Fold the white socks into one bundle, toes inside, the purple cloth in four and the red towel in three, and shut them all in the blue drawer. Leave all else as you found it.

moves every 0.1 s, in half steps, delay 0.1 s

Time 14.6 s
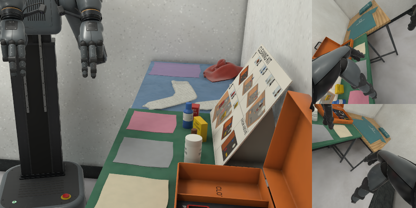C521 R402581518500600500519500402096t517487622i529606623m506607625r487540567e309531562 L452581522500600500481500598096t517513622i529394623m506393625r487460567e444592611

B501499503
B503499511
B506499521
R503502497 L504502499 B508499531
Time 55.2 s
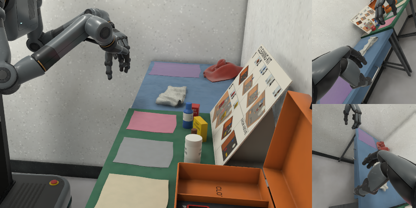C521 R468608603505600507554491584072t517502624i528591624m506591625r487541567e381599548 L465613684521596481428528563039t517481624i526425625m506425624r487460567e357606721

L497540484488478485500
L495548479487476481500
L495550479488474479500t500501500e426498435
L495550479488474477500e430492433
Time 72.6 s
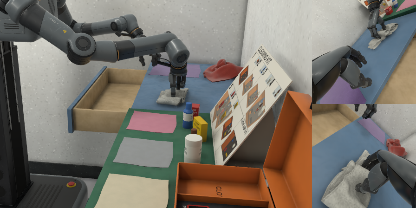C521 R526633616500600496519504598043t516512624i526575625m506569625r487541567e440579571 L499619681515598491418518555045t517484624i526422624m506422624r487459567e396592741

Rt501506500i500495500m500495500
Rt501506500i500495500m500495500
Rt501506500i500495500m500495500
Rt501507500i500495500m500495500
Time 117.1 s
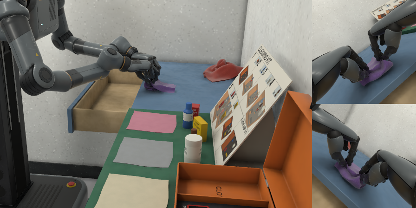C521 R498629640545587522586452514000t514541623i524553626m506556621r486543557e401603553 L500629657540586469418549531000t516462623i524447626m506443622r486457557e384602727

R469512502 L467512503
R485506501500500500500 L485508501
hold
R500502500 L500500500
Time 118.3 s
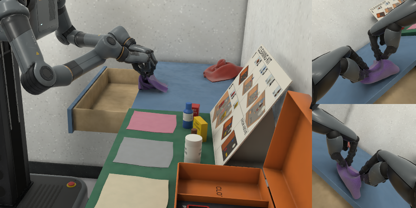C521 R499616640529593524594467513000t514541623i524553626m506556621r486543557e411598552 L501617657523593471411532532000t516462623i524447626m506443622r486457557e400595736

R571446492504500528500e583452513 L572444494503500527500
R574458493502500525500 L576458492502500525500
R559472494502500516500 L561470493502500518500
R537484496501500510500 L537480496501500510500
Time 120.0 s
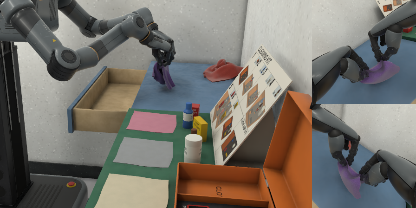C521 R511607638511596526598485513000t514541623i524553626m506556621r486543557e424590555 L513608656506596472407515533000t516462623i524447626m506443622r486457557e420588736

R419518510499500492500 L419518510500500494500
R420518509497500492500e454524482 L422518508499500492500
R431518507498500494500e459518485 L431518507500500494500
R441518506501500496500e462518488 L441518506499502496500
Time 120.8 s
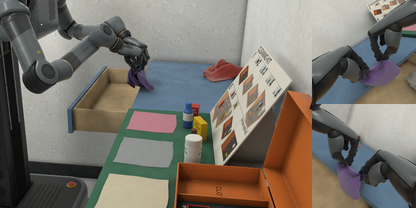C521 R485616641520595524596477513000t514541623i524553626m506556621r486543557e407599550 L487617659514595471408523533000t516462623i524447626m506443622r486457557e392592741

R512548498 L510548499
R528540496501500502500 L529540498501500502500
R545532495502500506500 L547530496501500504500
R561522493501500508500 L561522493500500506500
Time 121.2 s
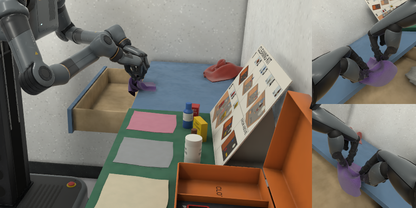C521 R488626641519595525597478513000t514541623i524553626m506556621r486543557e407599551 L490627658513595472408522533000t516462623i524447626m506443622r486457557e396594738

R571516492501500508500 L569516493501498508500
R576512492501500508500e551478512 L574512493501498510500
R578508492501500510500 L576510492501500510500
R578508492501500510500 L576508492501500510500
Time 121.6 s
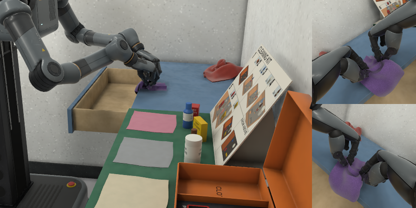C521 R504630639512596525598484512000t514541623i524553626m506556621r486543557e418595554 L506630656506596472407516533000t516462623i524447626m506443622r486457557e412594733

R573508491501500510500 L574508493501500510500
R569506493501500510500 L568506493501500510500
R553504494500500506500 L551504495
R535502496499500504500 L533504497501500504500
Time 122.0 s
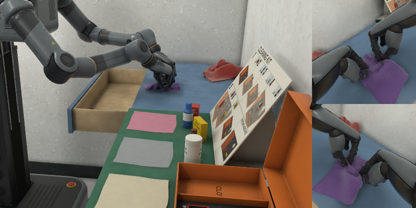C521 R519632638505596526599492512000t514541623i524553626m506556621r486543557e427590560 L521632655499596473406508533000t516462623i524448626m506443622r486457557e426591727

R516500497501500502500 L515502499
R504500499
hold
hold
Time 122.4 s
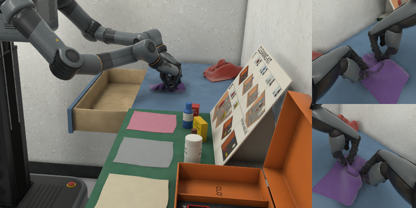C521 R522632637503596527599493513000t514541623i524553626m506556621r486543557e429589560 L524632654497596474406506533000t516462623i524448626m506443622r486457557e428591726

R502508499501500502500 L503510501501498502500t505467484i498521490m500509496
R502514499499500504500t505516493i499491496m500503500r500499502 L503516501499498504500t503482492i499507497m500499499r500501502
R504514501499500504500t503485502i502517502m500521504r500499505 L503516501t501512501i502483502m500481503r500501505
R506516500t502464502i503533500m500531504r500497507 L504516501501500504500t501534501i503464500m500473503r500503507
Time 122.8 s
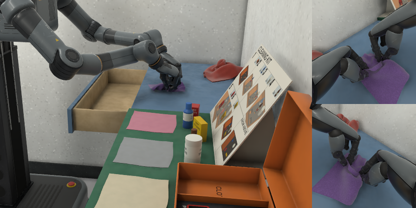C521 R522633637502596527599495513000t514541622i524555626m506558622r487542558e429588561 L524633655496596473406505533001t516461623i524446626m506440622r487458557e428591726

Rt502459501i504538499m500527503r500498507 Lt501540501i504462499m500475502r500502507
R504506499t501463497i502525497m500520500r500499505 L502510499t500539498i503471496m500476499r500501505
Rt500473495m500514498r500500503 L502512499t499528496i502483495m500481499r500500503
R504506499t500482495i500501499m500512498 L502510499t498519495i500497498m500486498
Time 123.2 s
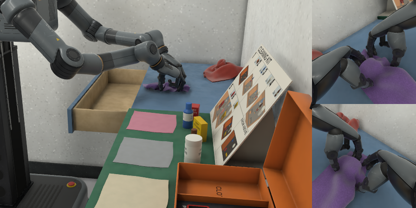C521 R523634637501596527599495512072t518501623i528591625m506588625r487540565e429588562 L525634655495596474406504532073t519499624i528407625m506410624r487460565e429590725

Rt499499500m500509499 L503508501t498505499i500503501m500497500
R504504499t499511503i500497500m500497501 L504508501t499485503i499509502m500508501r500499499
R504502499t500522504i500493500m500488501r500501498 Lt500472504i499512502m500515501r500500498
Rt500531502i499489500m500482500r500500497 L502506499t501462501i499515501m500519500r500500497
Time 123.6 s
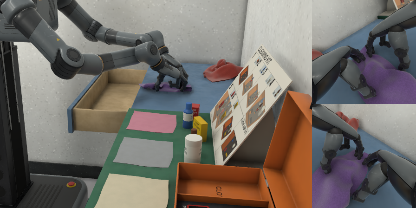C521 R523634637501596527599495513080t517495622i527590625m506594624r487540566e430588562 L525634655495596474406504533081t517505623i528410625m506406624r487460566e430590725

R506506500t501532499i499488500m500484498 L504510501t501468499i499512500m500514499r500500497
Rt500520499m500490499r500500497 Lt500482498m500508499r500500497
R506506500t500507498i499493499m500493500r500500497 L504510499t499492497i499509498m500509499r500500497
Rt499495500i500496500m500496502 L504508499t499499499i499508499m500508500r500500497
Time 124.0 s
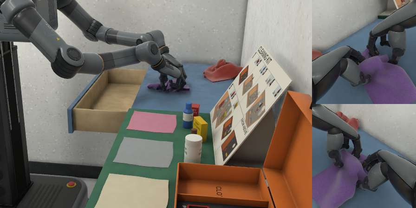C521 R524634637501596527599496513035t518525623i526577625m506576623r487540563e430588562 L526634655495596474406504533032t519472623i526423625m506423623r487460562e430590724

R504504499t499492500r500500497 Lt499503501i500505500r500500497
R504504499r500501499 L502506499t499504501m500503501
R504506499t499497500i500499500r500501502 Li500501500r500499499
R504506499m500499500r500500504 L503508501t499503501m500501501
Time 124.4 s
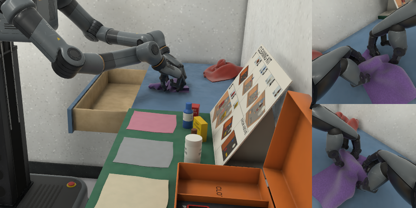C521 R525634637501596527599495513039t517518623i526574625m506572624r487541560e430588562 L527634655495596474406504533026t518472622i526430624m506430623r487460559e430590724

Rr500500504 L503508501t499503501i500501500r500499502
R504506499 L503508501t499503501r500500503
R506506498r500500502 L503508501m500500501r500500504
Rm500501501 L504508501
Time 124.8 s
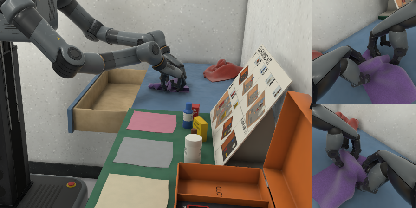C521 R525634636501596527599495513038t517517623i526573624m506571624r487541564e431587563 L527634655495596474406504533026t518474623i526431624m506432623r487459561e431590724

R504504499 Lr500500503
R506502498 L503506501
R506488498 L503492503r500501502
R501470497e509486488 L503472503
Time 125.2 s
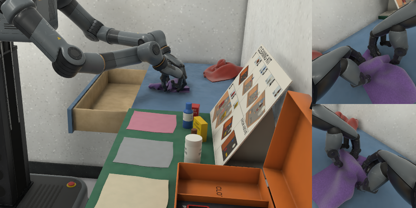C521 R526634636501596526599496512038t517517623i526573624m506571624r487541565e431587562 L528634655495596474406504533027t518475623i526431624m506432624r487459564e431590724

R494446496 L496448508499500498500i500501500
R486434490499500498500t500497500i501507500m500508500r500500502 L488434513499500496500
R483440487499500496500t500491500i501512500m500513500 L486440514499502496500e496482531
R485456488501500496500t500486500i502516500m500517500r500500501 L488456513499502496500t499505500i501494500m500494500r500500502e496484525
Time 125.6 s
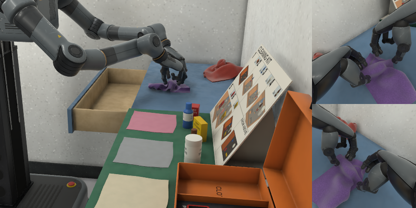C521 R524622634502596526599494512043t517516623i526576624m506576625r487540566e431584557 L526623657497596474406506533028t517476623i525431624m506431624r487460565e431586729

R494478494i501512500m500512500 L494478508t499511500i501488500m500488500
Lt500516500i502484500m500484500
Lt500518500i502483500m500483500
hold
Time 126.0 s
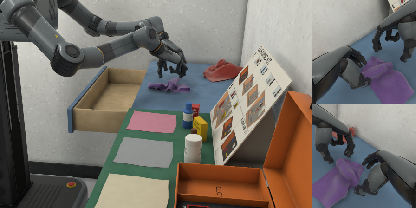C521 R523618633504596527599493512070t516504623i528591625m506590625r487541567e431584556 L525619659498596473406507533053t517488624i527418625m506418624r487460567e430585731

Lt500507500
hold
R496500501498500501500t500507500i500495500m500496500 L501500497502500499500t500493500i500505500m500505500
R492502507496496499500t500512500i499490500m500490500 L507502495504504499500t500487500i499511500m500511500
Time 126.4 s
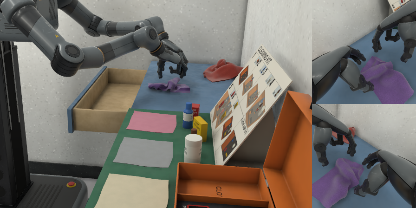C521 R523618633503596526599493512070t516503623i528591625m506591625r487541567e431584556 L525619658498596473406507533072t517498624i528409624m506409624r487460567e430585730

R482506515494494500500t500514500i499487500m500488500 L514506493508512497500i499513500m500512500
R471512525487490500500t500512500i499488500m500488500 L523510488511520496500t500489500i499512500m500512500
R463514534483488500500t500510500i499488500m500488500 L529512481515524495500t500490500i499512500m500512500
R463514539485488499500t500509500i499488500m500488500 L531514479515526495500t500491500i499512500m500512500
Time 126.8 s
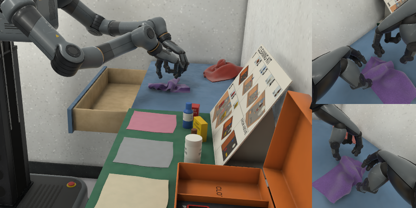C521 R518620637502598519598494519042t516518623i526576625m506577625r487541567e431584557 L529620656497598480410506544043t517484624i526424625m506424624r487460567e437582727

R468514535485488499500t500508500i499488500m500488500 L525514481515524495500t500491500i499512500m500512500
R474514535487490498500t500508500i500495500m500493500 L517512481513520493500t500490500i500505500m500505500
R478512533489492500500t500508500i500495500m500494500 L513510483509518495500t500491500i500505500m500505500
R480512533489494500500t501502499i500497499m500497499 L511510483509516495500t500497499i500503499m500503499r500500499
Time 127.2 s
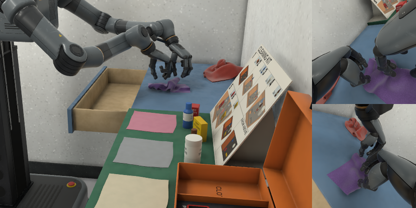C521 R511623645502600509596495527020t516528623i525565625m506564625r487541567e433585562 L534624652499600491420504559020t517472624i525436625m506435625r487460567e443579722

R482512532491494499500t500498500i500499500m500499500 L511512483509514495500t500501500i500501500m500501500r500500499
R484512527493494498500t500502500i500498500m500499500 L509514484507512495500t500499500i500501500m500501500r500500499
R488514521494496500500t501511498i500495499m500495498r500500499e509496514 L506514487506510498500t501486496i500506498m500505498r500500499
R492518513496498499500t500499500i500499500m500499500r500499500 L504516492504508499500t500498500i500501500m500502500r500500501
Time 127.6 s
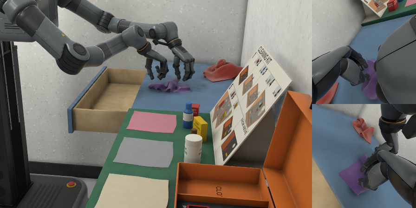C521 R507626651503600502595497531015t517530623i525562625m506562625r487541567e434585566 L537627649501600497426503568015t517470623i525438624m506438624r487460566e446578718

R496522506498498501500t500499500 L501522497t501493498i500503499m500503499r500499500
R497524503t501507498i500496499m500496499r500500499 L500524500t500506502i500496501m500498501r500500501
R498524501t500501501i500501500m500501500r500501500 L500524500t500499500i500499500m500501500
R499522498t500505499i500497499m500497499r500501499 L500522500t500505501i500497501m500498501
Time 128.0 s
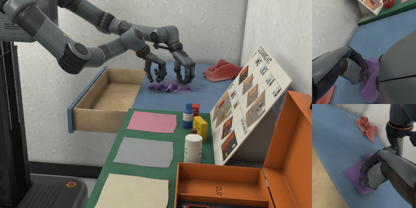C521 R506631652502600501595498533006t517536622i525559624m506558624r487540566e434586567 L537631649501600498428502569008t517465623i525440624m506440624r487460566e446580716

R500520500t499496502i500503501m500503501r500500501 L500520500t500503501i500499501
R500514500 L498516501t500502501i500500501
R500508500 L500510500i500501500
Rt500498500 L504508501500502500500
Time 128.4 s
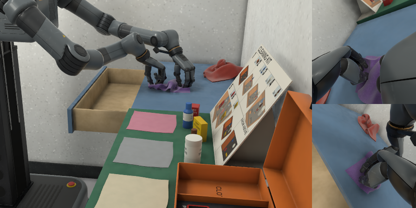C521 R507634652502600501595498533009t517535623i525561624m506560624r487540567e433587567 L537634648502600498428503569012t517467623i525439625m506439624r487460567e446581716

Rt500497500 L513508500
R502506499 L523508498500504500500
Rt500497501 L529508498500506500500t499501500
Rt500497501 L534506499500508500500
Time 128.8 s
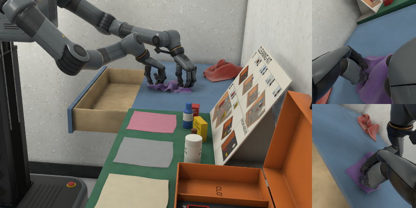C521 R506634652502600501595497533010t517534623i525561625m506561624r487540567e433587568 L541635648502600498430503571011t517467624i525439624m506439624r487460567e449579712

Rt500496501 L538506499500508500500
Rt500496501 L540506499500506500500
L538506499500506500500m500499501
Rt500496501 L535506498500508500500i500499500
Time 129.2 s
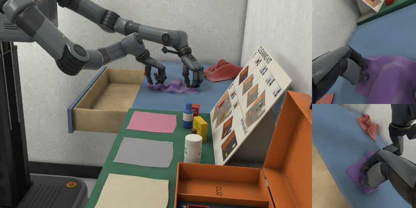C521 R506634652502600501595497533011t517534623i525561625m506561624r487540567e433587568 L548635648502600498434503575012t517468624i525439624m506439624r487460567e454574704

L531506498500506500500
L523506498500504500500
R500502500t500495501 L513504500i500499501
R500494500t500495502 L507494502
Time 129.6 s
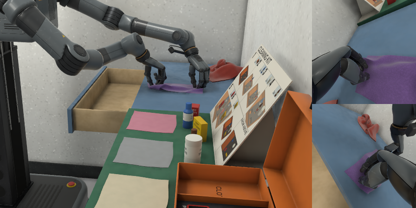C521 R506634652502600501595497533011t517533623i525561625m506561624r487540567e433587568 L554635647502600498437503578012t517468624i525439624m506439625r487460567e458570696

R501480497 L503482503t500499500
R506462492502502499500t500499500 L496464506498496501500
R509454482504504501500t500503499 L486452514497488503500
R515458471509506501500 L474454522493480505500i500501499m500500499
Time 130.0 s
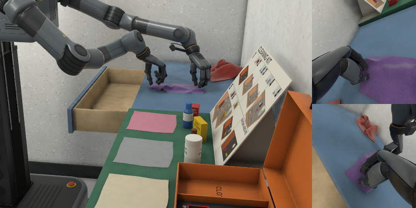C521 R507629651502600502595497531015t517529625i525561625m506561624r487540567e434585565 L554629648501600497435503576013t517467624i525438625m506438625r487460567e456570703

R523466462511508500500t500503499 L465462527489474506500e470514576
R527472457513512500500 L460468531488470508500
R532474457515512501500 L454472531488468508500
R537478460515512501500e498492475 L444478528486468507500
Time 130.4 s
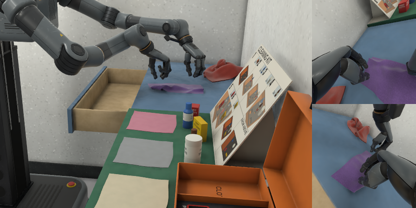C521 R513621643502599511597495524012t517533623i525561625m506561624r487540567e432584559 L546621654498599489421505560012t517467624i525439624m506439624r487460567e448574719

R541480465515510501500 L441484525486470507500
R544482470515510501500 L440490521486472507500
R542488475515510501500 L445492517485474505500
R530492483511508500500 L460496512489482504500
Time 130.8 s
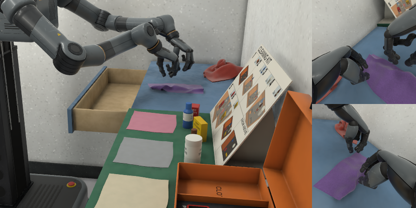C521 R522617636503597522599494516011t517533623i525561625m506561624r487540567e433583557 L533617659497597478409507540012t517467624i525439624m506438624r487460567e436580731

R518494490506504500500 L475498507495490504500
R509496495 L491500503499496503500
hold
L500500500500500500500
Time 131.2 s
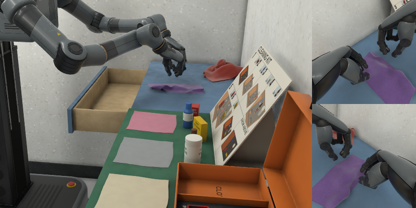C521 R525616634503596527599493513011t517533623i525561625m506561624r487540567e433582557 L528616660498596474406507533012t517467624i525439624m506438624r487460567e433581733

hold
hold
R501504504500502500500t500495500i500504500m500505500 L502506499498498501500t500505500i500495500m500496500
R506512506502502499500t500490500i501510500m500510500 L505512496t500510500i501490500m500490500
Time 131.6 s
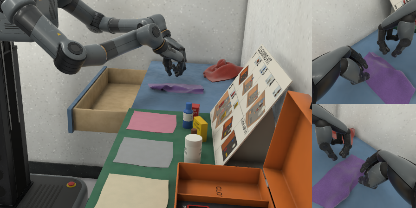C521 R525616634503596526599493513012t517533623i525561625m506561624r487540567e433583557 L528616660498596473406507533012t517467624i525439624m506438624r487460567e433581732

R513520512504504501500t500485500i501515500m500515500 L508520493497496503500t500515500i501485500m500486500
R517526517505506502500t500484500i502516500m500516500 L512526492495492504500t500516500i501484500m500484500
R520530521507504502500 L511530490494490502500
R520532521507504502500 L511532490494492502500
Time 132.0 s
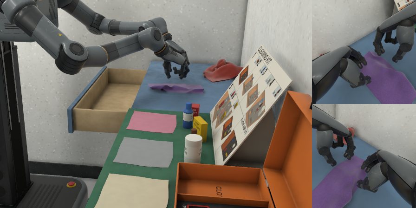C521 R528621637503596529599494509044t517517623i526578625m506578624r487540567e434584562 L530621659497595470404506528044t517483624i526422624m506422624r487460567e433584729

R516530516504506501500 L508532493494494502500
R512526511503504501500 L507528495496494501500
R506526506502502499500 L503526497
R501522502 L501520497
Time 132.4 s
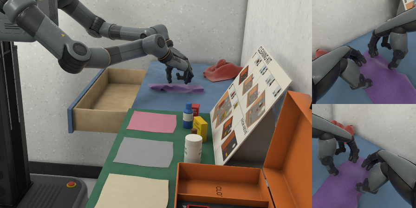C521 R532627640502595533600495506051t517513623i527581625m506581624r487540567e434585567 L532628657497594467403505524051t517487624i527419624m506419624r487460567e433587726

R498522501 L500522500
R500522500 L500522500
R500520500 L500520500
R500518500 L498518501
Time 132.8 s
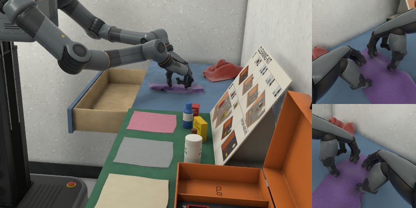C521 R532632641503594533600495506051t517513623i527581625m506581624r487540567e434586569 L532633657497594467403505524052t517487624i527419624m506419624r487460567e432588725

R499514498 L498512501
R500508500 L498512501
R500508500
Lt499502500
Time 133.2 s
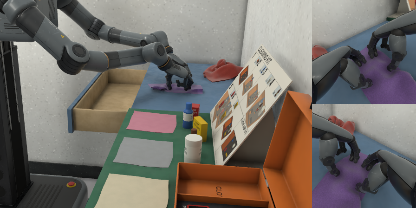C521 R532634641504594533600494506051t517513623i527581625m506582624r487540567e433586569 L532634657497594467403505524051t517486623i527419624m506419624r487460567e432588725

hold
Rt499499500 Lm500501501
Rt499503500i500497500m500497500 Lt500497500i500503500m500502500
Rt500505500i500495500m500495500 Lt500495500i500505500m500505500
hold
Rt500505500i500495500m500495500 Li500505500m500505500
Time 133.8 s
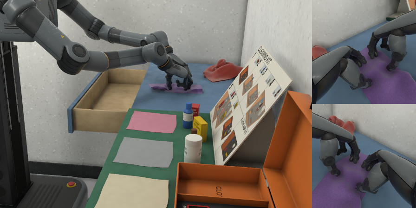C521 R532634641503594533600494506045t517516623i526577625m506578624r487540567e433586569 L532634657497594467403505524045t518484623i526423624m506422624r487460567e432588725

Ri500495500m500495500 Lt499496500i500504500m500504500
Rt499504500i500495500 Li500504500m500504500
R502508499501500502500i500495500m500496500 Lt499496500i500504500m500504500
Rt499504500i500495500m500496500 Lt499496500i500504500m500504500
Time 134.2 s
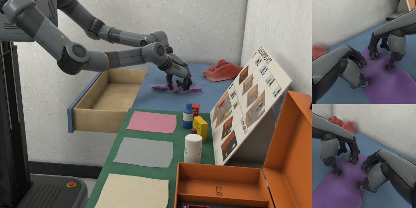C521 R532634641503594533600494506037t517519623i526571625m506574624r487540567e433586569 L532634657497594467403505524038t518482623i526428624m506426624r487460567e432588725

Rt500504500i500495500m500496500 Lt499496500i500504500m500504500
Rt500504500i500495500m500496501 Lt499496500i500504500m500504500
Rt500504500i500495500m500496501 Lt499496500i500504500m500504501
Rt500504500i500495500m500496501 Lt499496500i500504500m500504501
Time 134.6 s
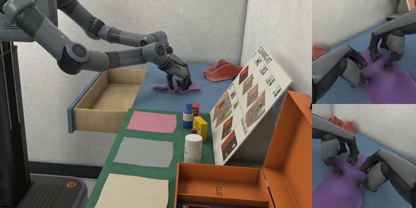C521 R532634641503594533600494506028t517523623i525565625m506570624r487540567e433586569 L532634657497594467403505524030t518479624i525433624m506431624r487460567e432588725

Rt500504500i500495500m500495500 Lt499496500i500504500
Rt500504500i500495500m500495500 Lt499496500i500504500m500504500
Rt500505500i500495500m500495500 Lt499495500i500504500m500505500
Rt500505500i500495500m500496500 Lt499495500i500504500
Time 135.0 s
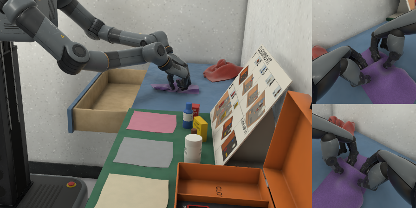C521 R532634641504594533600494506018t517527624i525559625m506564624r487540567e433586569 L532634657498594467403506524021t517474624i525438624m506435624r487460567e432588725

Rt500505500i499495500m500496500 Lt500495500i500504500m500504500
Rt500505500i499494500m500496501 Lt500495500i500504500m500504500
Rt500505500i499494500m500496501 Lt500495500i500504500m500504501
Rt500506500i499493499m500496501 Lt499495500i500504500
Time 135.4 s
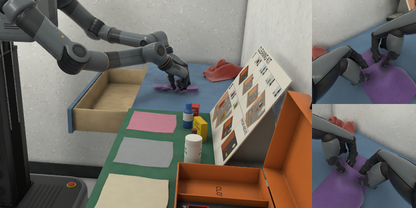C521 R532633641504594533600494506009t517531624i524554626m506560625r487540567e433586569 L532634657498594467403506524012t517469624i525442625m506439624r487460567e432588725

Rt499506500i499493498m500495500 Lt499494500i500505500m500504501
Rt499507499m500500499 Lt499494500i500505500m500499500
Rt500509497i499494498m500496498 Lt500494500i499506500
Rt502522492i499488495m500490495r500500497 Lt500493499i499506499
